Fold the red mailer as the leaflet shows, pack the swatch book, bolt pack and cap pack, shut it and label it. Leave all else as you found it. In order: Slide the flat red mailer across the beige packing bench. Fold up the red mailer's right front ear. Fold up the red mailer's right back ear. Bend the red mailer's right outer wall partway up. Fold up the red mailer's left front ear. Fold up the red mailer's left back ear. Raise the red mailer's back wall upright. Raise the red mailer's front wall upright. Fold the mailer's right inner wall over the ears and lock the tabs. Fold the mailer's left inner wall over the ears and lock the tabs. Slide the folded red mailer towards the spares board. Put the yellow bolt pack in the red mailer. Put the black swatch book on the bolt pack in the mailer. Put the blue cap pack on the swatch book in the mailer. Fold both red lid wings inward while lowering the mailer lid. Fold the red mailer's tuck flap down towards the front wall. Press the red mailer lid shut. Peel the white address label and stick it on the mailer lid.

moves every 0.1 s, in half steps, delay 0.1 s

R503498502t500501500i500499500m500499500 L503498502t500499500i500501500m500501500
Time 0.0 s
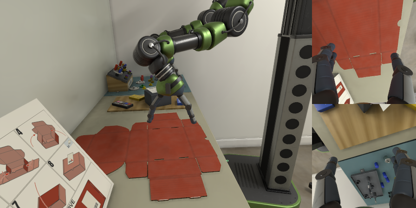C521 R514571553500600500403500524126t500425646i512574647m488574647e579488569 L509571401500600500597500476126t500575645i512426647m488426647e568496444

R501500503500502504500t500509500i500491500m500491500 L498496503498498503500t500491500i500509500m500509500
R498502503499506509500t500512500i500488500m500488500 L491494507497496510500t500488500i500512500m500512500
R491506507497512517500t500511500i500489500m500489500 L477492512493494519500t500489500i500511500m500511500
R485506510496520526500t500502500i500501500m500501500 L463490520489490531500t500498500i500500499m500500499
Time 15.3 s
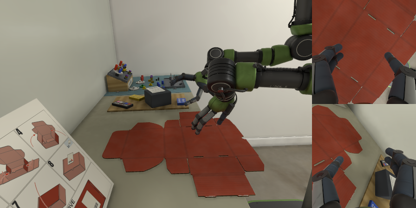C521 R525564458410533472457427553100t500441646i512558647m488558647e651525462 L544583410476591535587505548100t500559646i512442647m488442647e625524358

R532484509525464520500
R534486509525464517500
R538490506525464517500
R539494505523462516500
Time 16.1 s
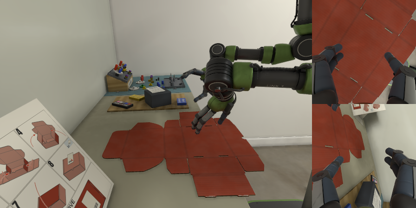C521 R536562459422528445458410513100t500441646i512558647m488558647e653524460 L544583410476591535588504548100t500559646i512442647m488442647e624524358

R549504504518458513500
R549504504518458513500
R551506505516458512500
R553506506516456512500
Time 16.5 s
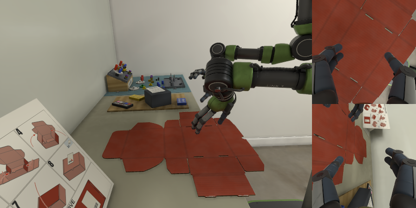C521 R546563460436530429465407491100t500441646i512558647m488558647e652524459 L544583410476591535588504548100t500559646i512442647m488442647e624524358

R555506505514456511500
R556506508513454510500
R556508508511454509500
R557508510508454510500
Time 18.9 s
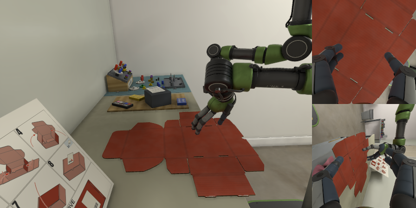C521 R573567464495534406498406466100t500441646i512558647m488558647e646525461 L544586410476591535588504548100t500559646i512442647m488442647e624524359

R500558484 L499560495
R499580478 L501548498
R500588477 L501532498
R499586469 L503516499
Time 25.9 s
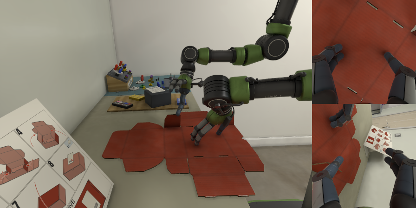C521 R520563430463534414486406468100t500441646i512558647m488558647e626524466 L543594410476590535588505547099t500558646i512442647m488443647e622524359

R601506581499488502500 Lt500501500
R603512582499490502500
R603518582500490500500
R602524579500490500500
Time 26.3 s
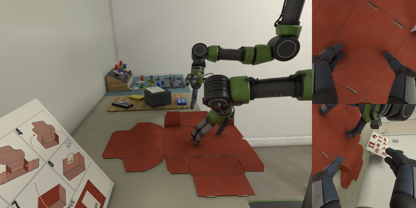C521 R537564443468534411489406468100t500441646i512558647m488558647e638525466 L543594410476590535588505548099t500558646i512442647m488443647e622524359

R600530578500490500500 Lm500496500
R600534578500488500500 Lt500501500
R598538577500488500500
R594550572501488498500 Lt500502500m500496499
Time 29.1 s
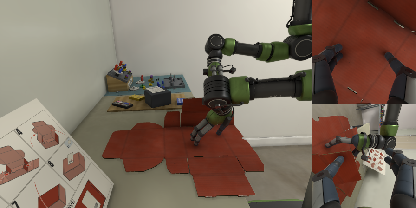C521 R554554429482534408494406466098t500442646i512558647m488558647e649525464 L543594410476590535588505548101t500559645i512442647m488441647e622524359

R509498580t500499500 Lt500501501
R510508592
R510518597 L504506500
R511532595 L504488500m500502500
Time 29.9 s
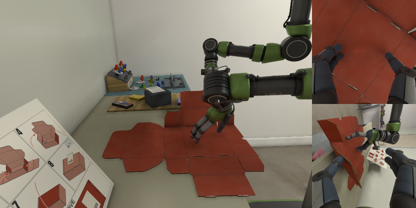C521 R560560456482533408493406467100t500441645i512558647m488558647e647525461 L543589410476591535588504548101t500560646i512442647m488443647e623524359

R535500481494522483500 L504454477509514524500
R505500464492530474500 L502464469513520533500
R491500457490532471500 L500468465514524536500
R487500455491534469500 L501468463513524538500
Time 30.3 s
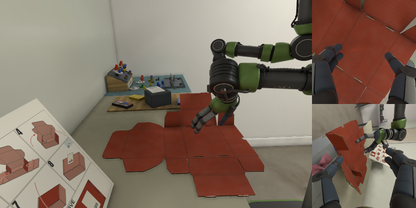C521 R566561454475533409483406471100t500441645i512558647m488558647e652524458 L543581407470586540590512542100t500560646i512442647m488442647e628525357

R487500455491532469500 L502468462511524537500
R488502453493532468500 L506466462510526538500
R487506455493532468500 L506466462508526537500
R485510454494532466500 L508466463508526537500
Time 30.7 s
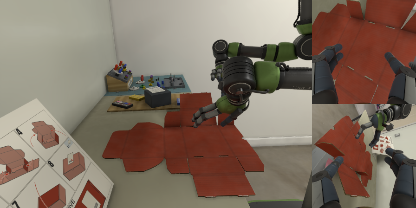C521 R563561446463534414459411482100t500441645i512558647m488558647e656524459 L543575400458574553590531529101t500560646i512442647m488442647e637525354

R484512456494530466500 L506466462506526536500
R483514458495530465500 L506464462505526538500
R481516461498528464500 L509464461504526537500
R481518461498528464500 L511464462504526537500
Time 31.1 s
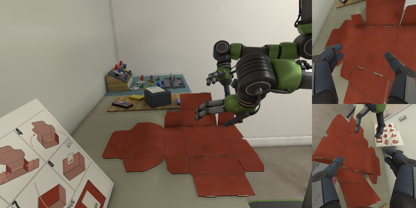C521 R560563439456539419442419492100t500441645i512558647m488558647e657524460 L543570395453563561586547518101t500560646i512442647m488442647e641525354

R482520464500528465500 L512466460501526538500
R482522464500528465500 L512466460499528537500
R482522464503528464500 L512466460499528537500
R480522463504528463500 L515468460497528536500
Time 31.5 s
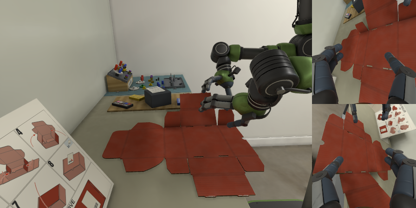C521 R556567433453548426426433504100t500441645i512558647m488558647e655524463 L545564389450552570576565506101t500560646i512442647m488442647e645525355

R480522463505528464500 L520472458497528536500
R479522464505528464500 L524478456496530535500
R481522465507528465500 L528482456496532535500
R479520464507528465500 L532490454495532532500
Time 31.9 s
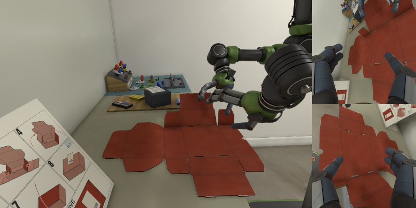C521 R553571427453560436415450516100t500441645i512558647m488558647e650525465 L548559382453542577561579494101t500560646i512442647m488442647e648525356

R481520465507528465500 L536498454494534529500
R479520464509528466500 L541508455495536527500
R481522465510528464500 L544514457494538526500
R480520467510528464500 L546518458495538525500
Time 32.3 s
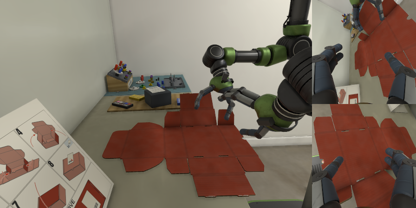C521 R549575422457572446410467528100t500441645i512558647m488558647e643525465 L553558374462537585544588481101t500560646i512442647m488442647e648525358

R482520468511526465500 L548518459495538525500
R482520468511526465500 L547520460497538524500
R482520468513524466500 L547522460496540523500
R485516475511522469500 L545522459497540521500
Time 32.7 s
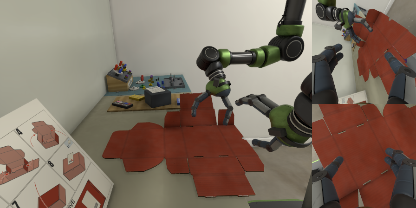C521 R545579416467585458411486543100t500441645i512558647m488558647e631525463 L562561366478534591523593471101t500560646i512442647m488442647e647525359

R488510481510516476500 L545520459497540521500
R494506490506510485500 L538516464499534518500
L531512472498528515500
L519508483
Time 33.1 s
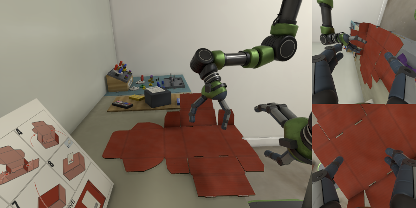C521 R543581413475590466414495550100t500441645i512558647m488558647e626524461 L568565360493534594507594467101t500560646i512442647m488442647e645525359

hold
hold
hold
hold
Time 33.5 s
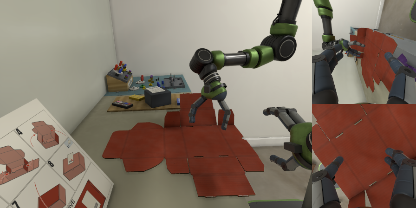C521 R543582412475591466414496551100t500441645i512558647m488558647e625524461 L571566358498534594501594466101t500560646i512442647m488442647e644525358

L502498501
hold
R501498503
hold
R501500503
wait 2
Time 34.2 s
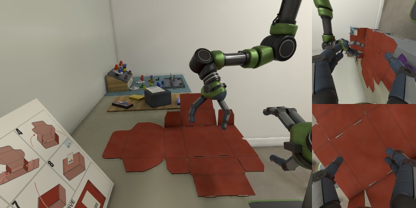C521 R543582413475591466414496551100t500441645i512558647m488558647e625524461 L571566358498534594501594466101t500560646i512442647m488442647e644525358

R502498501
hold
R502506501
R501522498
R499538495 L502516504
R499550495 L501546510
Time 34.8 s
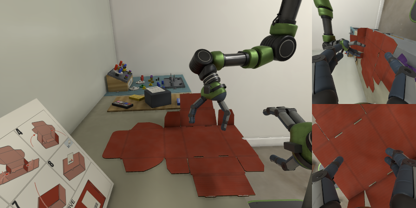C521 R543583413475591466414496551100t500441645i512558647m488558647e625524461 L571566358498534594501594466101t500560646i512442647m488442647e644525358

R499552495 L501574514
R499548497 L500588516
R501540498 L499590518
R500528500 L499588525
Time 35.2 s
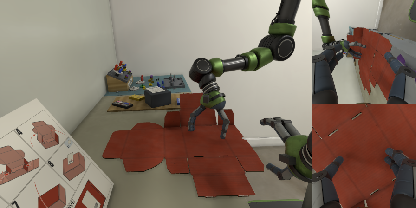C521 R542592412475591466414496551100t500441645i512558647m488558647e623524460 L570577360498534594501594466101t500560646i512442647m488442647e643525358

R502518501 L500572539
L502544564
Rt500500501 L503502569
L502460555
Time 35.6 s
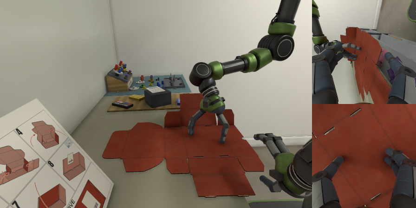C521 R542594412475591466414495551100t500441645i512558647m488558647e622523460 L570589367498534594501594466101t500560646i512442647m488442647e645525358

L500430539
R503508502500500500500m500501500 L501420538
Rt500501500 L503426550
L502440567t500498500
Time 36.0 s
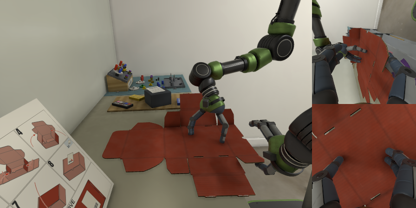C521 R542594412475591466414496550100t500440646i512558647m488557647e622523460 L570578375498535594501594465102t500561645i512442647m488442647e651524359

L503462581
L503486590
Rm500501500 L502514587
Rt500501501 L501540580t500498500
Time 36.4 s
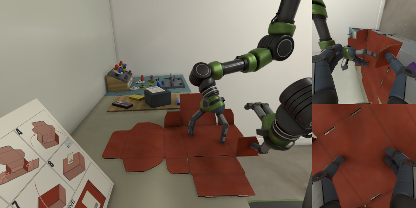C521 R542594412475591466414496550100t500441645i512558647m488558646e622523460 L571573388498535594501594465101t500560645i512442647m488442647e656524357

L501554561t500498500
L502552540t500498500
L498528520
L490494506500496500500
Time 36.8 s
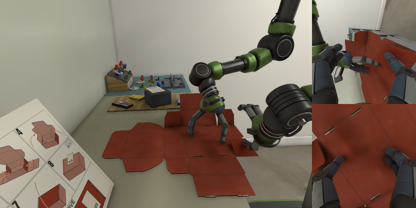C521 R542594412475591465414496550100t500441646i512558647m488558646e622523460 L571580397498534594501594466099t500558645i512442647m488442647e655524355

R504508500500500504500t500501500 L475460495500492500500t500501500
R506506501500500512500 L458434484500488500500
R507504500500500519500 L441432470500484500500t500502500
R509502501502500524500m500501500 L424446455500484500500
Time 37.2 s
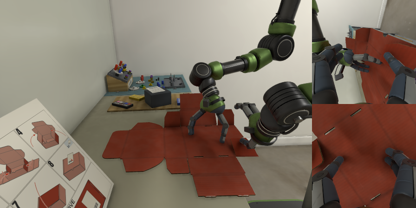C521 R542594412473590465414494550100t500441645i512558647m488558646e624524461 L566574397494534594502594466099t500558645i512442647m488442647e653524355

R509502501503502527500 L414468442500484500500
R509502501503502527500 L408486436500484500500
R507502500503500523500 L407496433500484500500
R504504500502500515500 L407500433500484500500
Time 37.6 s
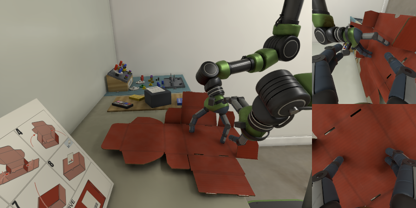C521 R543593412461585465416483551100t500441645i512558647m488559646e632525462 L551569388485534593506594466100t500559645i512442647m488442647e642525355

L405502432499484502500
Rm500500501 L405502432499484502500
L405504432499484502500
L406506435500482500500
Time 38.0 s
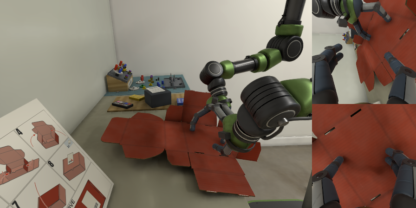C521 R543593412458584465416479550100t500441645i512558647m488559647e633525463 L537569378478534591508594467100t500559645i512442647m488442647e631525353

L406514439500482500500
L406526447498482499500
Rm500499500 L405542456498484499500
L409556465498484499500
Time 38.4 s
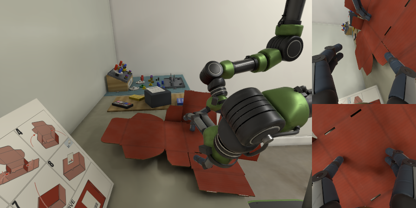C521 R543593412458584465416479550100t500441645i512558647m488559647e633525463 L519572366468534588512594468100t500559645i512442647m488442647e614522347

Rm500499499 L425554493499486502500
Rt500502501 L456536535
L485504561
L505468561498498499500
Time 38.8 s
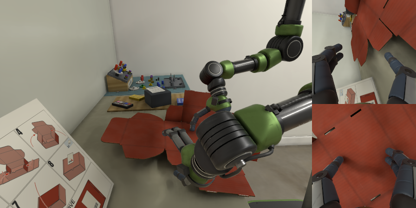C521 R543593412458584465416479550101t500440645i512558647m488559646e633525463 L507580365462533586513594469100t500559645i512442647m488442647e605519345

Rm500498500 L513438549
L518422543
Rm500498501 L517424550
L514436566
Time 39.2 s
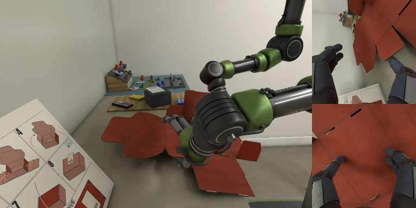C521 R543593412458584465416479550101t500441646i512558647m488559646e633525463 L509571375461535585514594468101t500560645i512442647m488442647e612521350

Rm500497501 L509458582
L505482594
Rm500497501 L500512591t500498501
L495540583
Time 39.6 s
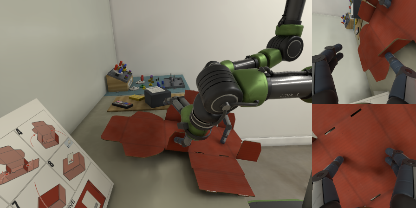C521 R543593412458584465416479550101t500441646i512558647m488559646e633525463 L510565388461535586514594468101t500560645i512442647m488442647e615522353

Rm500497501 L492554565
L492552542
R500508500503502499500m500499500 L494538522
R498510499502502492500m500501500
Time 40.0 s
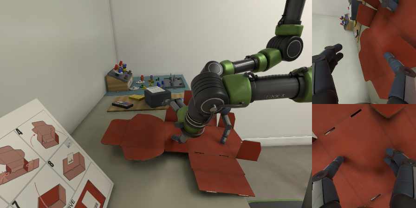C521 R543593412458584464416480550099t500441646i512558647m488556647e633525463 L509573399462534586514594469099t500558646i512442647m488442647e612522355

R497512501502500485500 L499508502
R496514500502500480500m500502499 L500502500
R496514500503500479500 Lt500501499
R496514500503502479500
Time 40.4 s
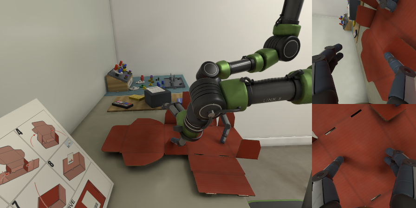C521 R543593412467587464414488550099t500441646i512558647m488557647e627524461 L508574399462534586514594469099t500558646i512442647m488442647e612522355

R497512501503502483500m500501500
Lt500501500
hold
Rt500501500
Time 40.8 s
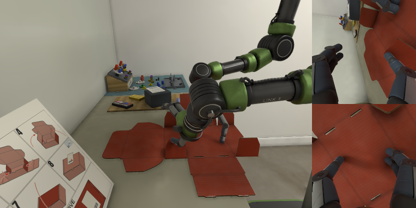C521 R542594412475590465414496550099t500441646i512558647m488558646e622523460 L508574399462534586514594469100t500559645i512442647m488442647e612522355

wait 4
L500500500
Lt500501500
Rm500501501
hold
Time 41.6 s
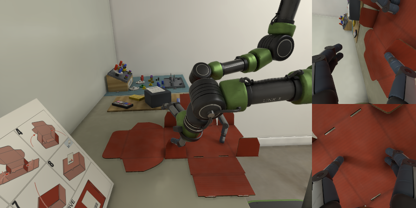C521 R542594411475590465414496551099t500441646i512558647m488558646e622523460 L508574399462534586514594469100t500559645i512442647m488442647e612522355

Rt500500499
Rt500500499
Rt500499500
Rt500500501 L502486504
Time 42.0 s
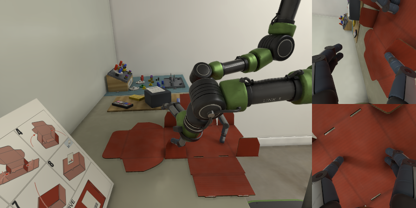C521 R542594411474590466414495551099t500441645i512558647m488558647e623524460 L508574399462534586514594469101t500560646i512442647m488442647e612522355

Rm500502500 L504460505
L506436506
L506422506
L505432503505494496500t500492500i500508500m500508500
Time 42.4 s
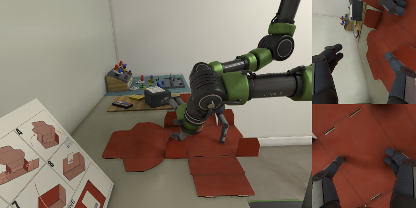C521 R542594412475590465414495551099t500441646i512558647m488557647e623523460 L509568400461534586514594469101t500560646i512442647m488442647e613522355

L502458497510486487500t500488500i500512500m500512500
L499482490517478480500t500488500i500512500m500512500
L494496487520472475500t500488500i500512500m500512500
Rm500503499 L492502486520472470500t500499500i500501500m500501500
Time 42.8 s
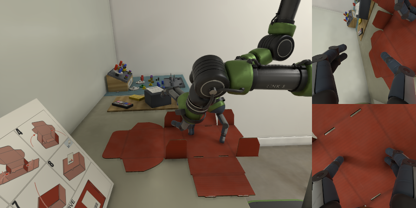C521 R542594412475590465414495551099t500441646i512558647m488557647e623523460 L509561399456532584526594478075t500547646i512455647m488455647e615522355

L494506487520472470500t500491500i500507500m500507500
Rt500499500 L495508488519472467500t500497500i500503500m500503500
L498512492519474467500t500495500i500505500m500505500
L500514493518474466500t500493499i500506499m500506499
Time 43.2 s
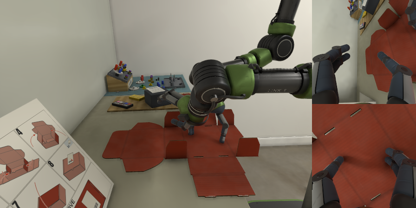C521 R542594412475590465414496551100t500441646i512558647m488558646e622523460 L507562397448532579546589494065t500541646i512459647m488459647e614522354

Rm500502500 L499516495518476466500t500482497i500514498m500514498
L499516495518476466500t500495500i500504500m500504500
L499516495518476466500t500505501i500497501m500497501
L500516496516476465500
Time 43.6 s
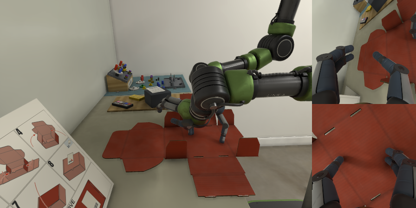C521 R542594412475590465414496551100t500441646i512558647m488558646e622523460 L507565396444534576560580508046t500531645i512468646m488468646e613522354

L500516496515478463500
L499516497515478463500
Rm500502501 L498516496515478463500
L499516497515478463500
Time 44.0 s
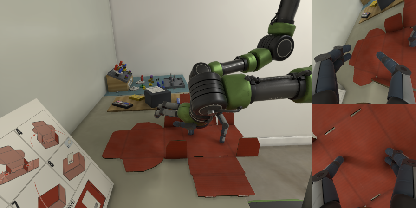C521 R542594412475590465414496551100t500441646i512558647m488558646e622523460 L506568395442541571575561526060t500539646i512462647m488462647e611521354

L500516496514480462500
Rm500502500 L499516497514480462500
L498516496512482460500
L498516496512482460500
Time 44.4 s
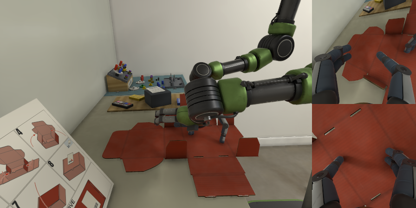C521 R542594412475590465414495551100t500441646i512558647m488558647e623523460 L506571394443547568582544538060t500539646i512462647m488462647e608520353

L498514496512484460500
L499514497512484460500
L499514497511484458500
L499514497509486461500
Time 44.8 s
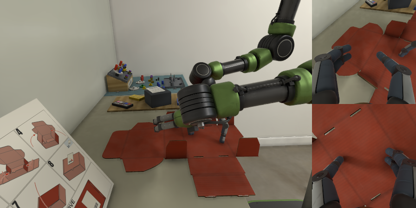C521 R542594412475590465414496551100t500441646i512558647m488558647e623523460 L506574393450556566585518549060t500539646i512462647m488462647e602518352

L499510497508488467500
L499506497506492478500
hold
L500500500
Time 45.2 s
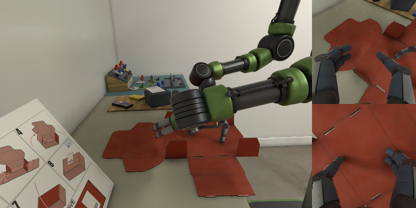C521 R542594412475590465414496551100t500441646i512558647m488558647e623523460 L506576393455561565584503554060t500539646i512462647m488462647e598517352

hold
hold
R502510501t500499500 L502516504
R502512501 L504536505500502500500
R502514501 L506552506
